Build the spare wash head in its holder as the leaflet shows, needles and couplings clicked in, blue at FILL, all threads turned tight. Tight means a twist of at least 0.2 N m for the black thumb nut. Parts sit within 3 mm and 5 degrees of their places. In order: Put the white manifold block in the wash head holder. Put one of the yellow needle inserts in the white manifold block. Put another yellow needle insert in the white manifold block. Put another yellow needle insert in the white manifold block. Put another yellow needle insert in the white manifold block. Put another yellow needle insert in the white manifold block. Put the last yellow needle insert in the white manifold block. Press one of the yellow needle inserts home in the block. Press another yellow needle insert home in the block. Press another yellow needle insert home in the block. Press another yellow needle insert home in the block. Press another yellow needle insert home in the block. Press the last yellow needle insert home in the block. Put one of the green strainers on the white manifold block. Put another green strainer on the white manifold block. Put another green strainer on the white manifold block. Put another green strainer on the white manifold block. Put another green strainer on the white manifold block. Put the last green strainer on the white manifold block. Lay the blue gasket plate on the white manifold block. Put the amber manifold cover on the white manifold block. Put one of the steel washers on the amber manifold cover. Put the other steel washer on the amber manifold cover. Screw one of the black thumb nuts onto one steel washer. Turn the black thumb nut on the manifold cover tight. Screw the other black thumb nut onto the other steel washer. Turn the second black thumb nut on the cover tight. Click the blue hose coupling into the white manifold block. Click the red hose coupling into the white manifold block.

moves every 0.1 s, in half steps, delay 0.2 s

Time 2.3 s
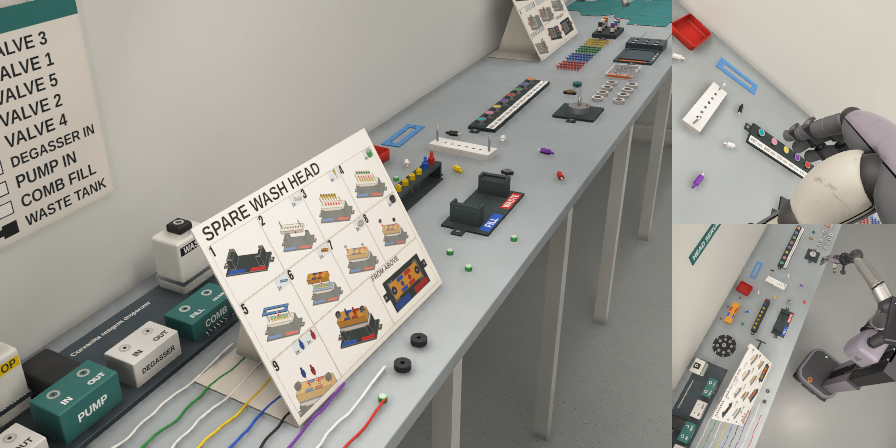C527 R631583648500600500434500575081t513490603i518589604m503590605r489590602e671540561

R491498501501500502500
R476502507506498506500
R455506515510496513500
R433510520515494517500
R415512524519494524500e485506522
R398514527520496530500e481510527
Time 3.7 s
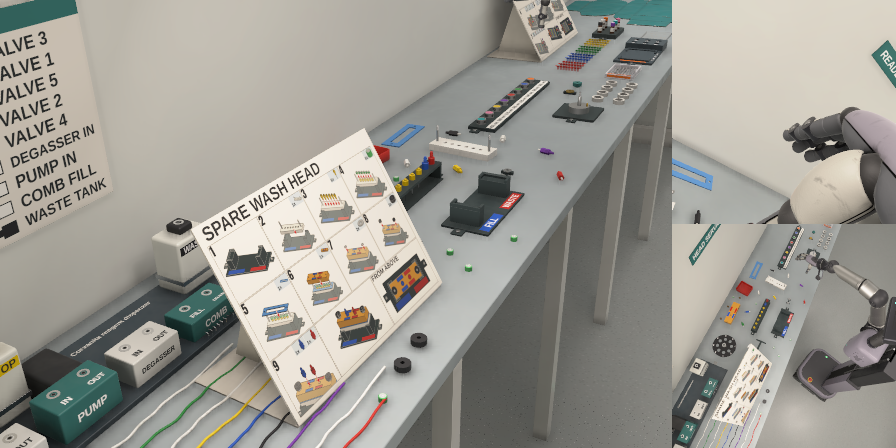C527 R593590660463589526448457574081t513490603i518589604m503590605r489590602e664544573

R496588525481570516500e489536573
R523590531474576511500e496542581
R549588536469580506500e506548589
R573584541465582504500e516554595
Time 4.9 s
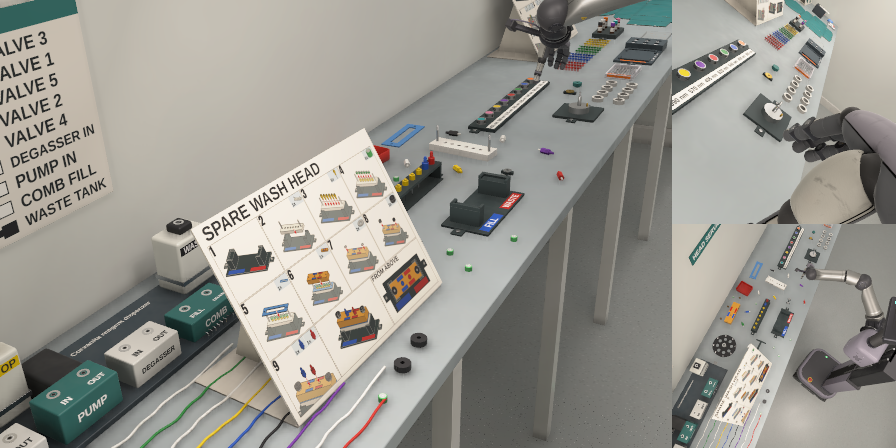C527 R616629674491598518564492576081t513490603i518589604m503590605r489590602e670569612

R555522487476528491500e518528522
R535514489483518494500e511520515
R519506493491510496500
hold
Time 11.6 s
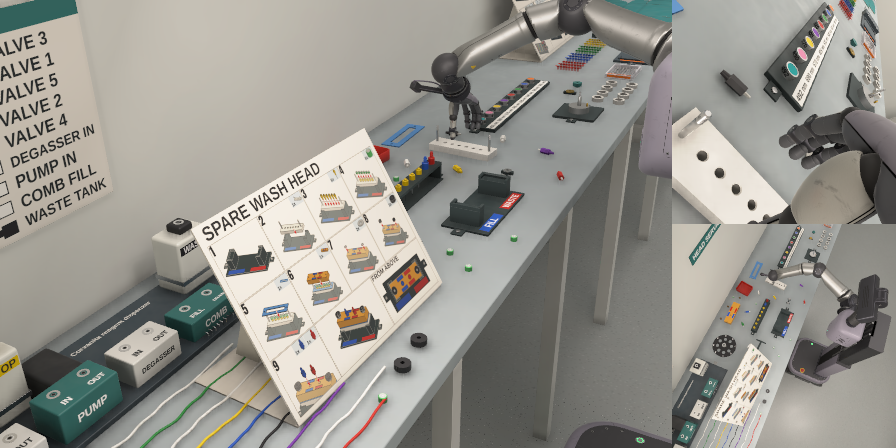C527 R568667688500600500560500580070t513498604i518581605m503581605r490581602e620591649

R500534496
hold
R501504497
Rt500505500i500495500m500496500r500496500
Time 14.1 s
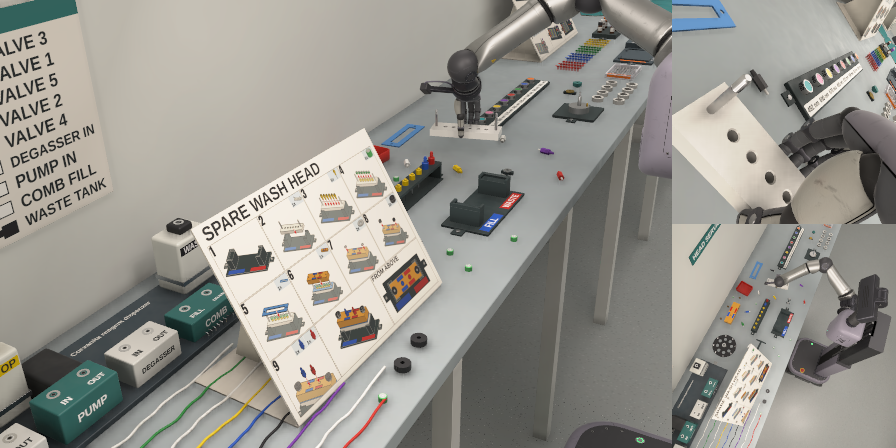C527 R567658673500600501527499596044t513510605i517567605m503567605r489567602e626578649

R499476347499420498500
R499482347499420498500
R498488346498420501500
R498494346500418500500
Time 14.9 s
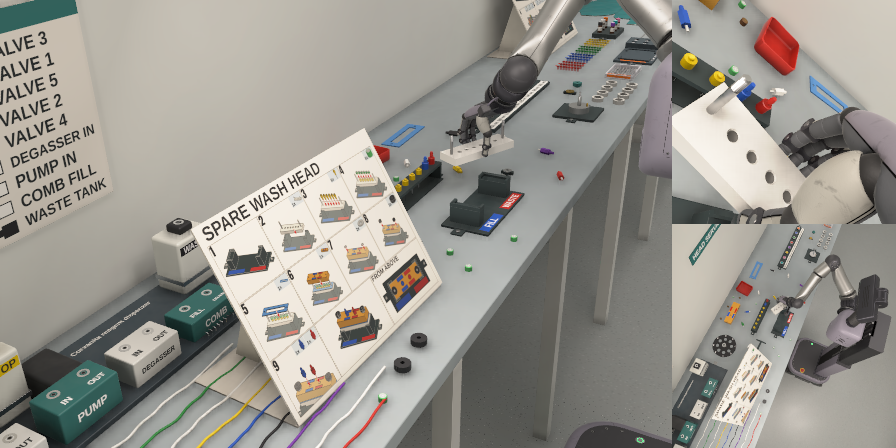C527 R566652624500600501441499581044t513510605i517567605m503567605r489567602e630564642

R500526414498452501500
R501520448498470501500
hold
hold
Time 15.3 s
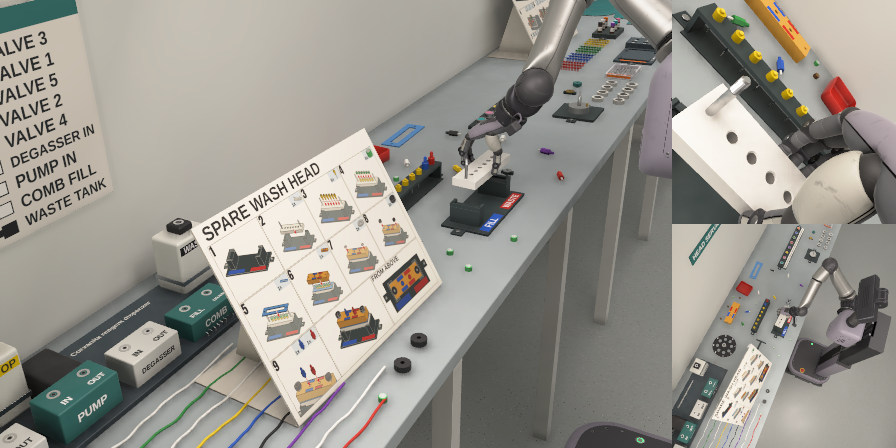C527 R565656606500600500416500555044t512510604i517567605m503567605r489567602e624564637

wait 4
R500500500
hold
hold
R500498500
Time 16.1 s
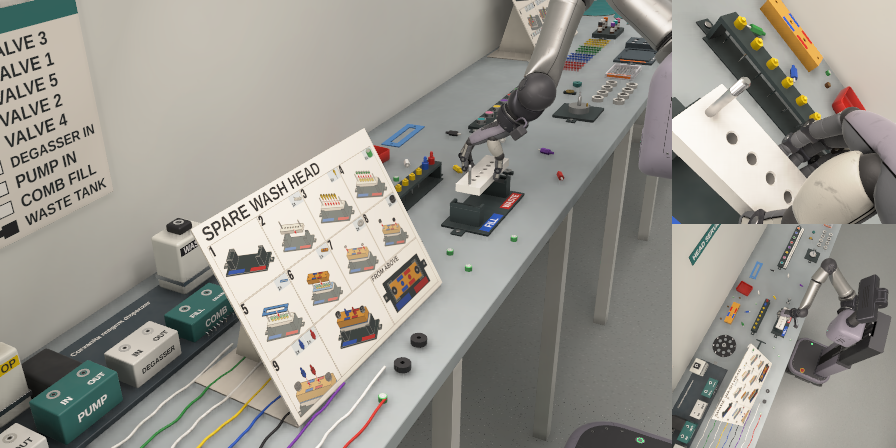C527 R565657605500600500415500553044t511510604i517567605m503567605r489567602e624565637

Rt502530493i500483497
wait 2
R499514498
R498530501
R498536501
R498528501
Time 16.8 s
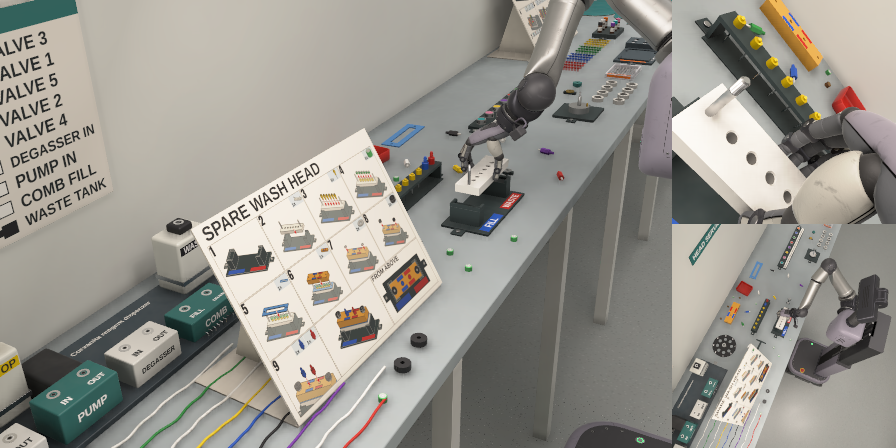C527 R565658605500600500415500553044t512510604i517567605m503567605r489567602e622566637

R499520498
R499516498
R501512497
R502512499t501523496i500487498m500494499r501497500
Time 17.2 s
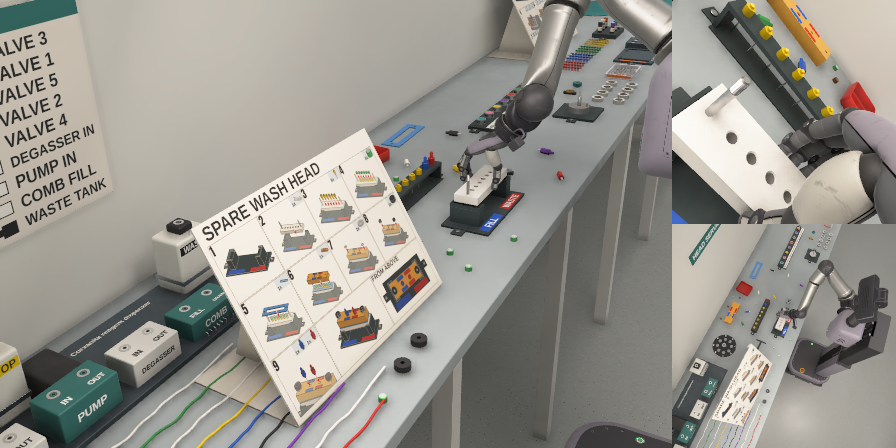C527 R565663605500600500415500553044t512510604i517567605m503567605r489567602e620569637

Rt500508500i500496500m500498500r500499500
Rt500499500i500501500m500501500r500501500
R499500498t500498500i500502500m500502500r500502500
Rt500497500i500503500m500503500r500504500
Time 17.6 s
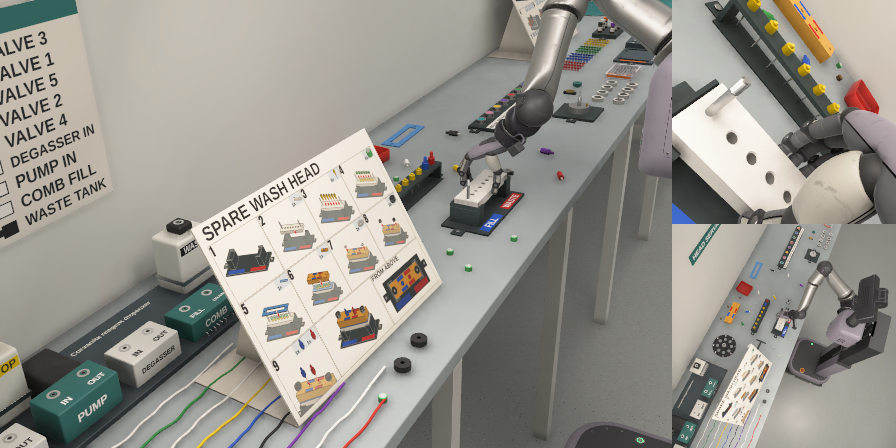C527 R565665605500600500415500553046t512509605i517567606m503568605r489568602e619570637

Rt500497500i500504500m500504500r500505500
Rt500491500i500509500m500509500r500509500
Rt501494500i500507500m500507500r500506500
hold
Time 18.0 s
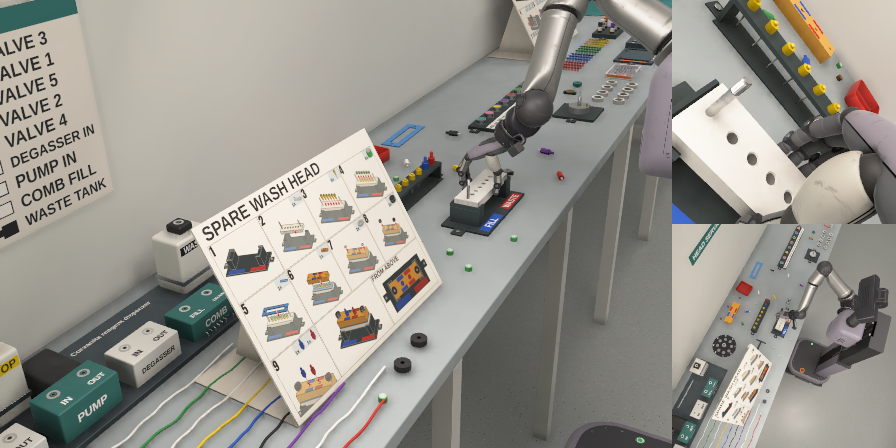C527 R565665605500600500415500553052t512506605i517570606m503571605r489571602e619570637

Rt501500500
Rt500501500
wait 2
R501488497
R501476497
R501468497
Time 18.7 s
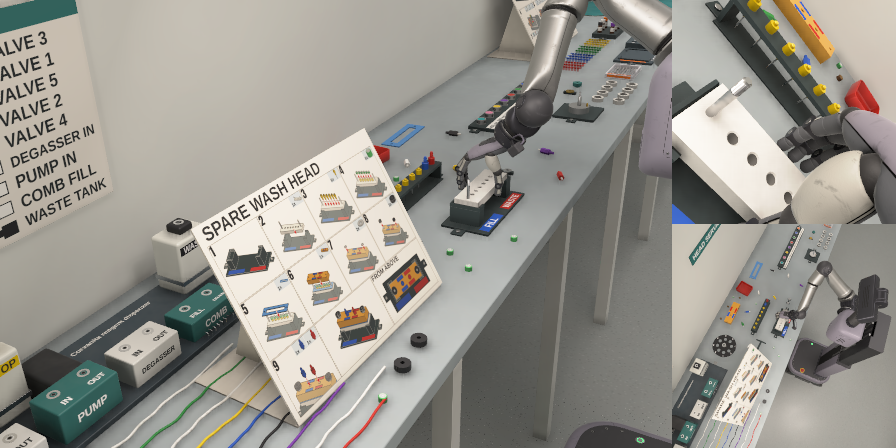C527 R565665605500600500415500553064t513501605i517577606m503577605r489577602e619570637

R502468499
hold
R500488500
hold
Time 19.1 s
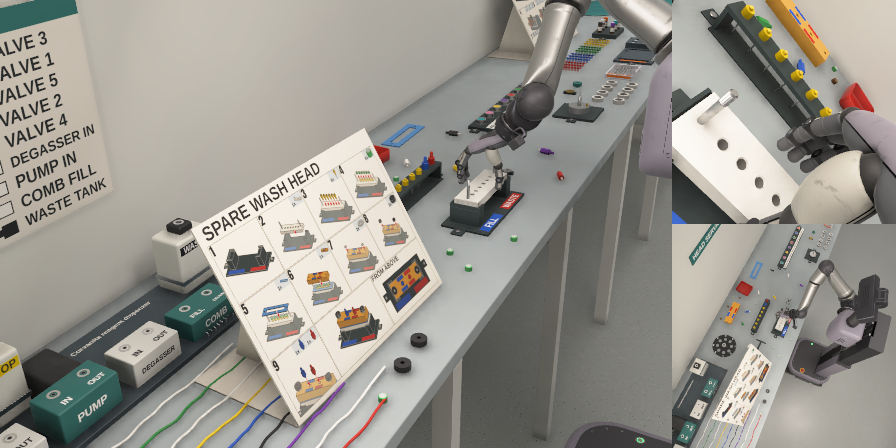C527 R565660605500600500415500553064t513501605i517577606m503577605r489577602e622567637

hold
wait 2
Rt500499500i500502500m500495499r500499500
Rt500495500i498506500m500481493r500486498
Rt500491499i496509499m501463475r501465484
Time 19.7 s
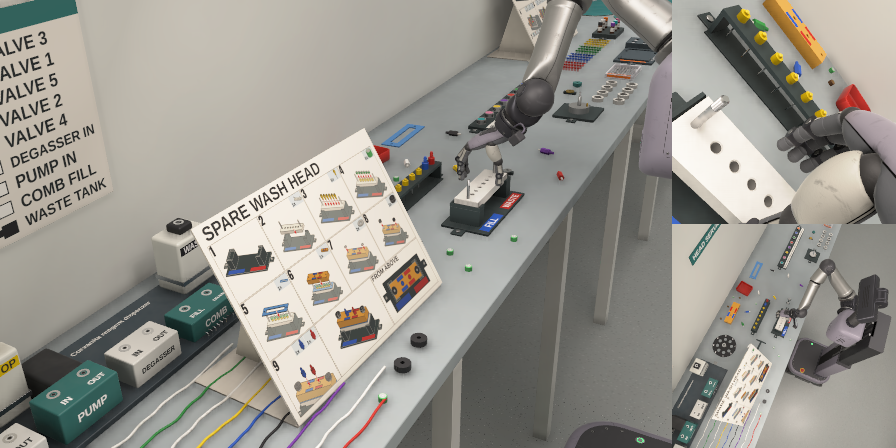C527 R565660605500600500415500553064t513501605i517577606m503577605r489577602e622566637

Rt500490499i496509498m502466463r502459463
Rm502480469r502472460
Rm501494483
Rm500498494
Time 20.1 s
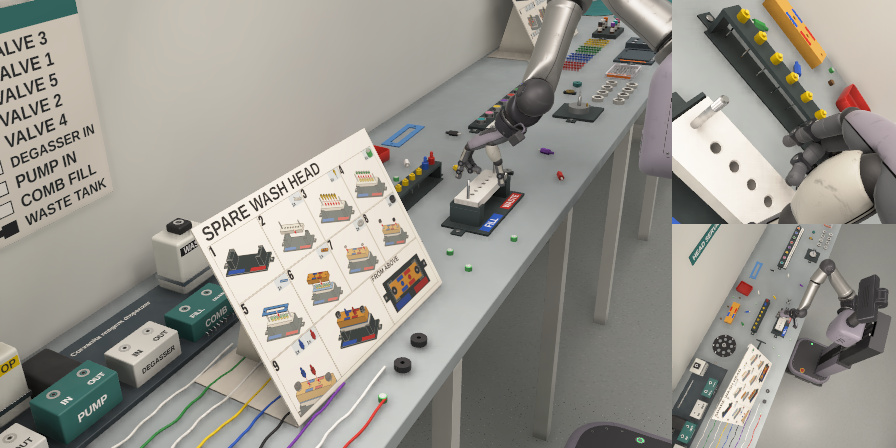C527 R565660605500600500415500553059t513492604i514587604m504539575r491537577e622566637

Rm500500495r501500495
Rr500501496
hold
hold
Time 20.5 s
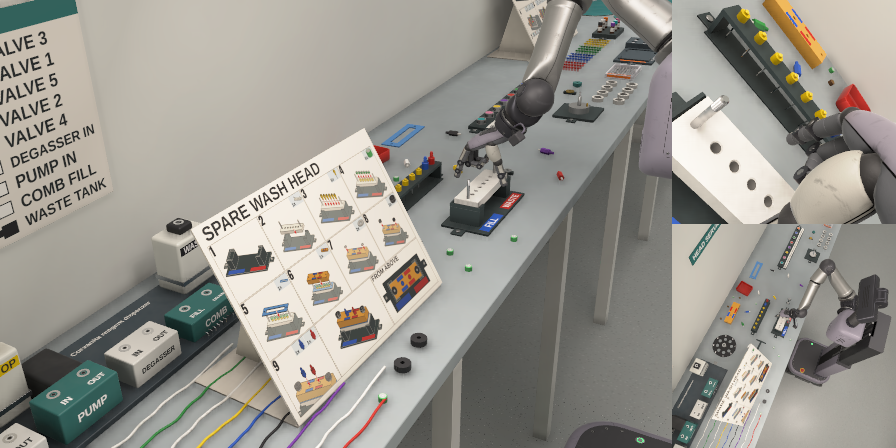C527 R565660605500600500415500553060t513490603i513589604m505537564r492533558e622566637

R490480496t500507501i499494501
R474464493t500516501i499483501
R440452490t500515501i500484501
R410454486t500512500i500486500e475504475
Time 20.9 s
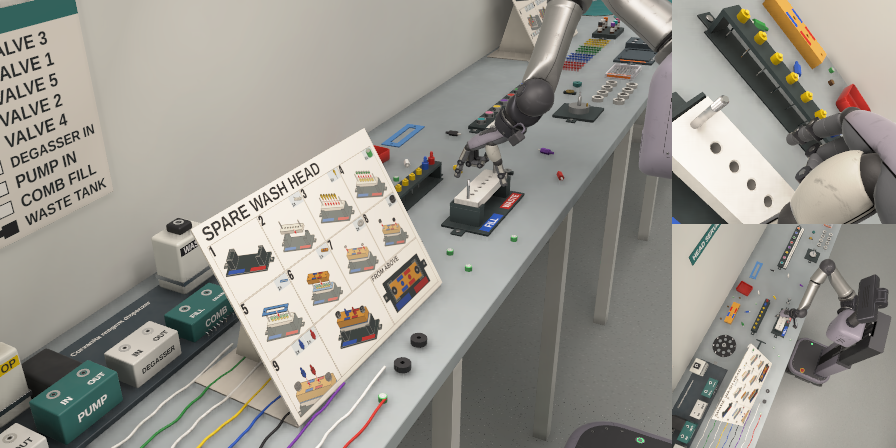C527 R564658605500600500415500553055t513493604i513585604m505537562r491534556e622565636

R385464481t500512500i500487500
R371476480t500513500i500487500
R366486478t500512500i500490500
R366496478t500508500i500495500
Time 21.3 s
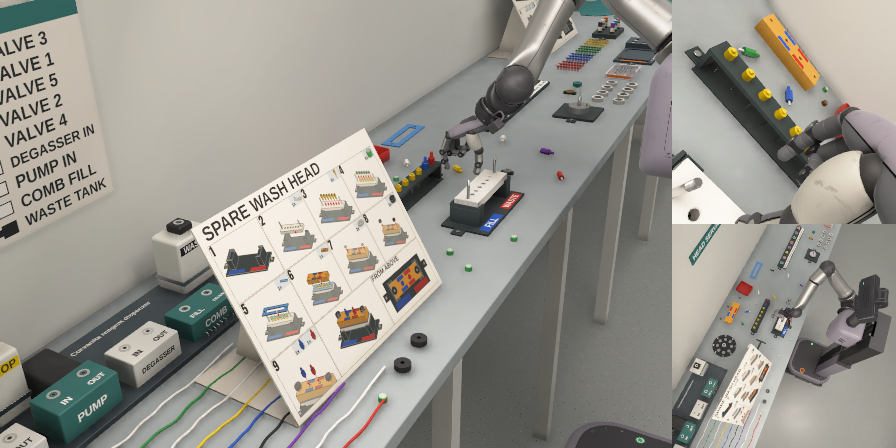C527 R552652604500600500415500553032t513508605i512568605m505537562r491534556e619566633

R369508479t500502500i500497500
R378518480t500499500i500499500
R403528485t500506498i501492498r500500499
R433532488t500502500i500499500
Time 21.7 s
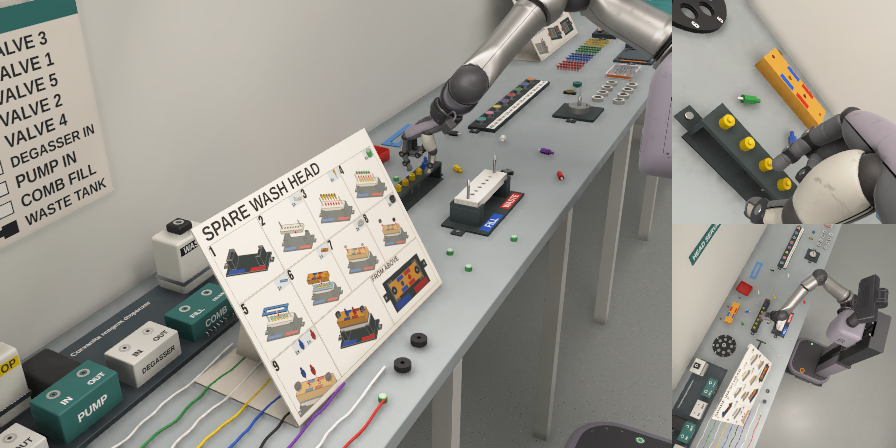C527 R530651601501600500415501553016t513519605i513558605m505537562r491534556e608574625

R463524493t501508499i501493499m500500499
Rt500499501i500503501m500500501r500499500
R496504500m500500501
Ri499504501m500500501
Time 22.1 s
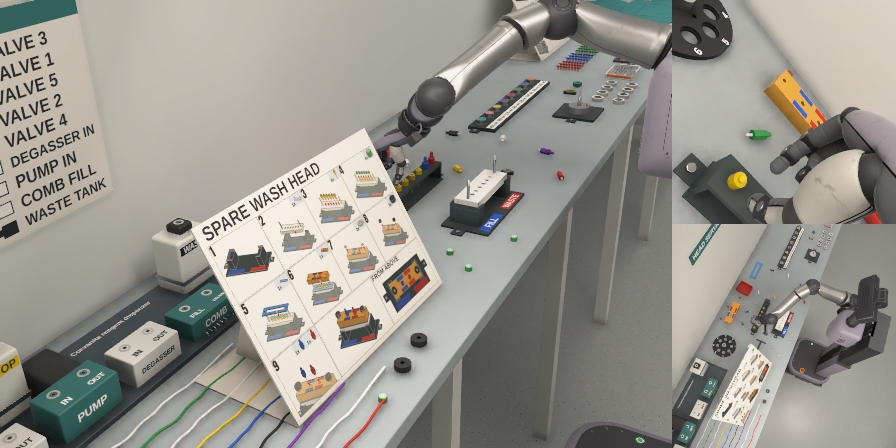C527 R517656599501600500415501553011t513523604i513555605m505537562r491534555e601584618

hold
hold
R499516498
R495534498
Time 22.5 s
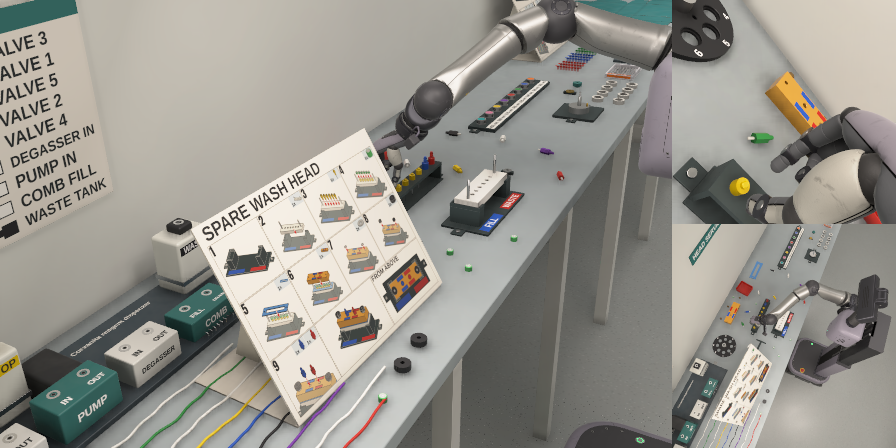C527 R516656599500600500415500553013t513521605i513557606m505537563r491533555e600585618

R495546498
R497546497
R499530498
R502516499
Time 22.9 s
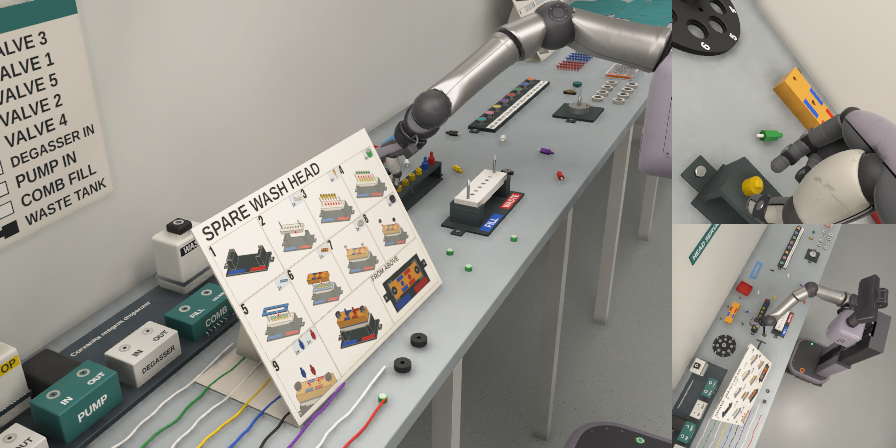C527 R516663599500600500415500553013t513521605i513557606m505537563r491533555e599589617

hold
Rt500506500i500495500
Rt500507500i500494500
Ri501494500
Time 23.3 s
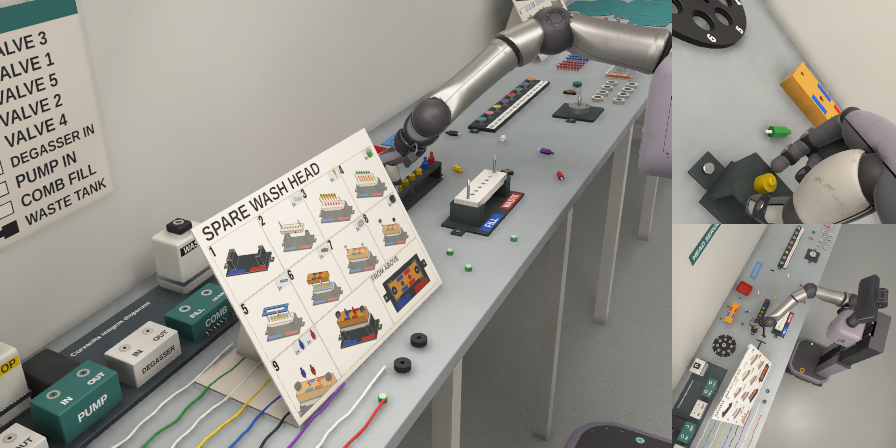C527 R516665599500600500415500553012t513522605i513556606m505537563r491533555e599590616

Rt500506500i501494500
Rt500504499i501496499
Rt500508497i501491497m500500498r500501499
Rt501512495i502487495m500500497r500500497
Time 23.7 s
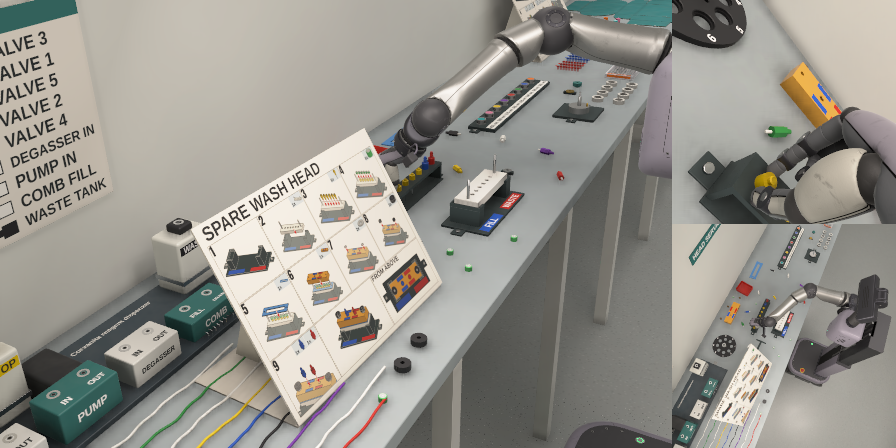C527 R516665599500600500415500553003t513528605i513551606m505537563r491533555e599590616

Rt501513495
Rm500500497r500500498
Rt501508498i501491497r500500498
Rt501505499i501494498m500500497r500500498
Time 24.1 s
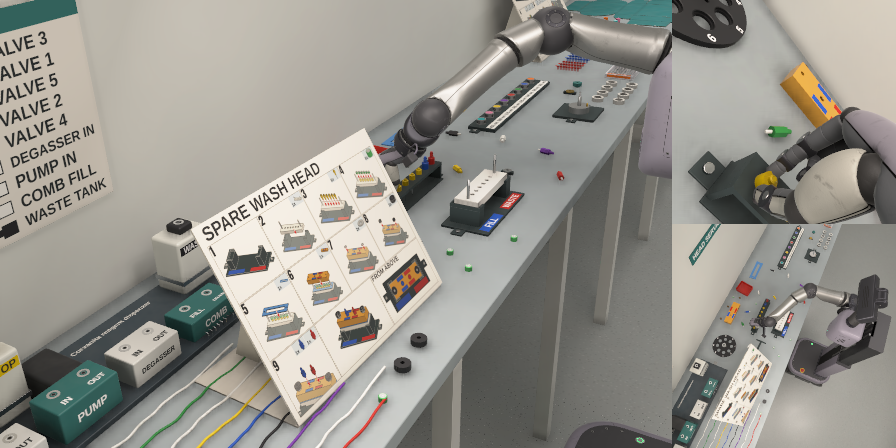C527 R516665599500600500415500553001t513529604i513550605m505537560r491534552e599590616

Rr500500498
Ri501495498m500500497r500501498
hold
hold
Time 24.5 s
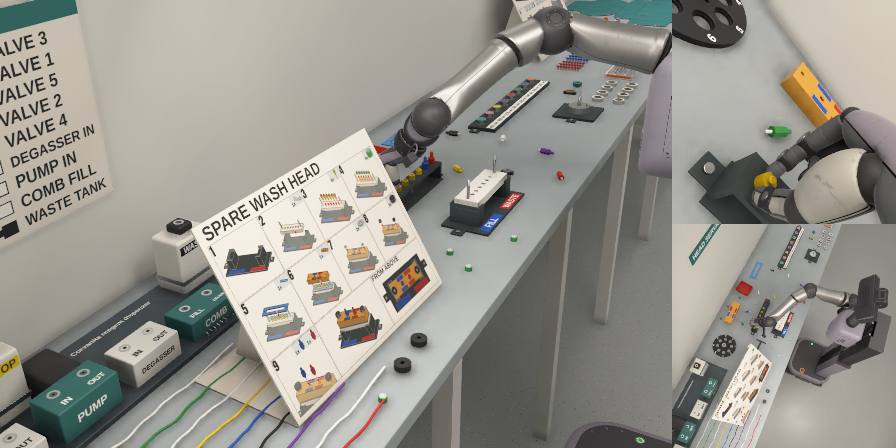C527 R516665599500600500415500553003t513528604i514550605m505537557r491534550e599590616

R501484497
R501468497
R502448499
R506436500
